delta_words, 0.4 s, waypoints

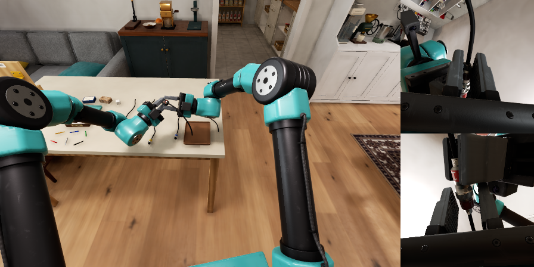R -136 432 601, -96 -24 -10, -16 84 -51, 29. L -158 455 637, 62 -26 74, -53 -84 15, 13. Camera 703, 0 71 70, 100 0 0

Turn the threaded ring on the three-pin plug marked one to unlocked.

R right 2 away 2 tipnear 13 cw 14 tipleft 27 L right 0 close 13
